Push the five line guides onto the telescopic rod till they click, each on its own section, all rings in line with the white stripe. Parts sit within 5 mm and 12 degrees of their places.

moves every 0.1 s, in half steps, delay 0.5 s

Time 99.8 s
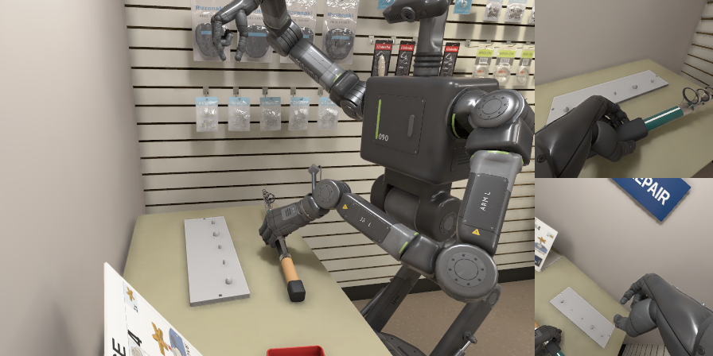C518 R480494462504600493409501459011t515528624i515565626m506543574r490540566l479539559e517476547 L510609455490585552599503515028t515478625i522436626m504435626r487436622l471440609e594589378

L502512501494500500500t500501500i500499500m500499500r500499500l500499500
Lt500501500i500499500m500499500r500498500l500498500
Lt500501500i500498500m500498500r500497500l500497500
L503500499t500502500i500498500m500497500r500497500l500497500
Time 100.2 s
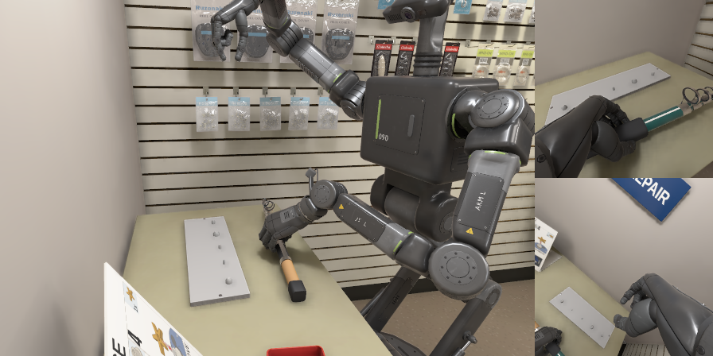C518 R480494462504600493409501459011t515528624i515565626m506543574r490540566l479539559e517476547 L510614456493589545599500515028t515478625i522436626m504435626r488436622l471440609e592589380

Lt500505500i500493500m500493500r500493500l499493500
Lt500508499i500487499m500489499r500487500l499487501
Lt500506499m500490499r500486499l499484501
Lt500502500m500493500r500488499l500487500
Li500498500r500490499l502493499
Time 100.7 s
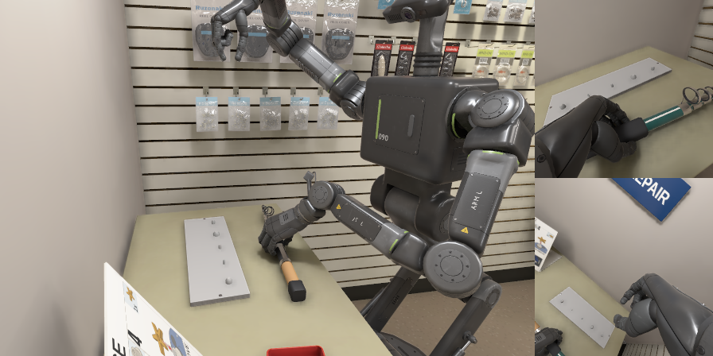C518 R480494462504600493409501458011t515528624i515565626m506543574r490540566l479539559e517476547 L510617456494591541599500515032t515480625i521434626m504434626r488434622l472438609e590590382

Lt500498500r500498500
Lr500502501l501499500
Lr500504501
Lr500504500
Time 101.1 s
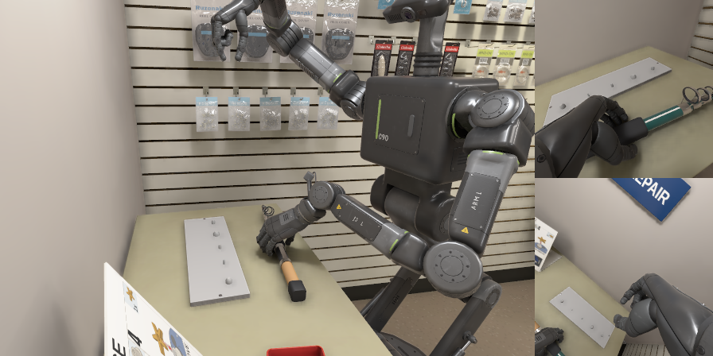C518 R480494462504600493409501458011t515528624i515565626m506543574r490540566l479539559e517476547 L510617456494591541599500515049t515487624i521422625m504423625r488424622l471425610e591590382

hold
L503488499r499502500
L503476499
L503456499e481488492
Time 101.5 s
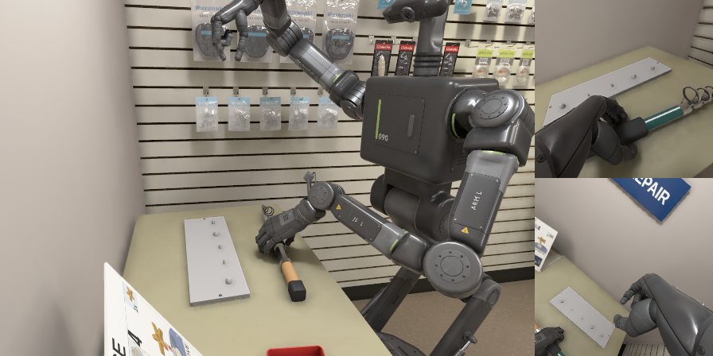C518 R480494462504600493409501459011t515528624i515565626m506543574r490540566l479539559e517476547 L510617456494591541599500515050t515486624i521420625m504420626r488417621l473418609e591590382

L506440496r500499500e476482490
L515422489e478478485
L526414485e482476482
L534410481
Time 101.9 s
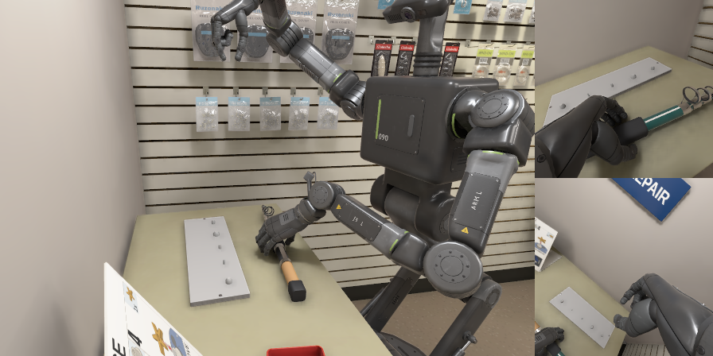C518 R480494462504600493409501459011t515528624i515565626m506543574r490540566l479539559e517476547 L511616456494591541599500515050t515485624i521420625m504420626r488421621l472418609e590590382

L536412480
L531430482
L521454487
L509476493
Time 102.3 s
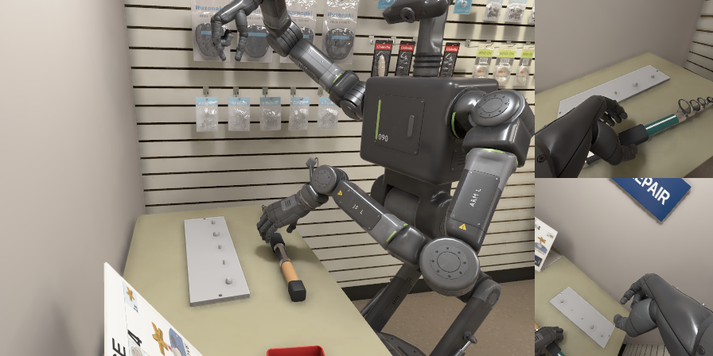C518 R480494462504600493409501458011t515528624i515565626m506543574r490540566l479539559e517476547 L512605455494591541599500515050t515485624i521420625m504420626r487420622l472418609e587587380

hold
L502498501
hold
hold
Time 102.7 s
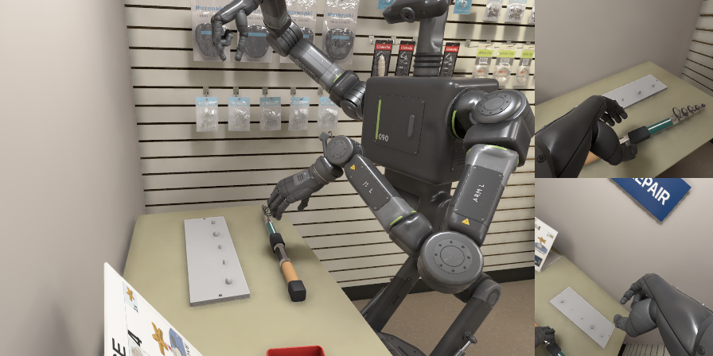C518 R480494462504600493409501458011t515528624i515565626m506543574r490540566l479539559e517476547 L518587451493591541599500515050t515485624i521420625m504420626r487420622l472418609e583582376

hold
hold
hold
hold
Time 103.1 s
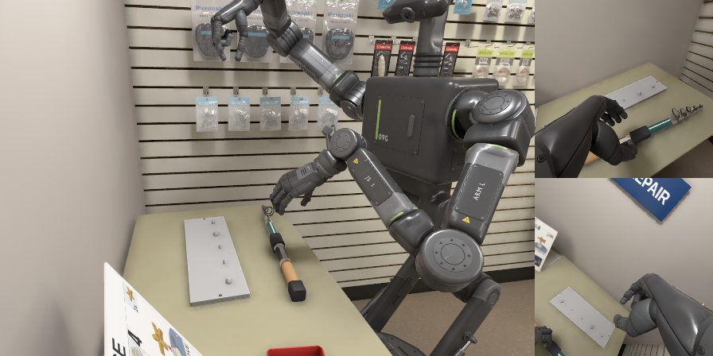C518 R480494462504600493409501458011t515528624i515565626m506543574r490540566l479539559e517476547 L519585450494591541599500515050t515485624i521420625m504420626r487420622l472418609e583581375

hold
hold
hold
hold
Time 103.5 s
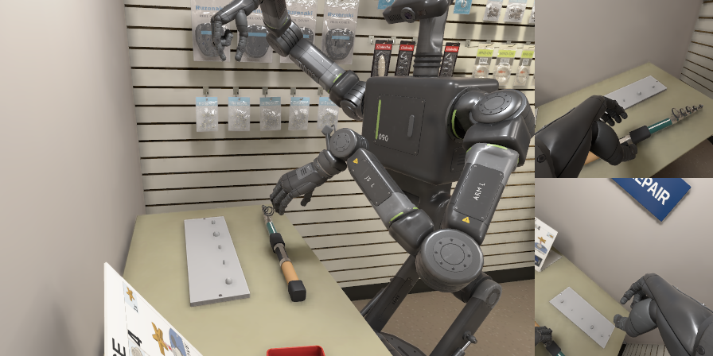C518 R480494462504600493409501459011t515528624i515565626m506543574r490540566l479539559e517476547 L519585450494591541599500515050t515485624i521420625m504420626r487420622l472418609e583581375

hold
hold
hold
hold
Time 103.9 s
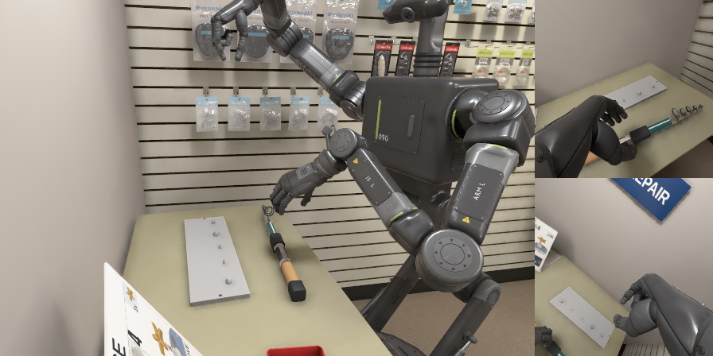C518 R480494462504600493409501459011t515528624i515565626m506543574r490540566l479539559e517476547 L519585450494591541599500515050t515485624i521420625m504420626r487420622l472418609e583581375

done
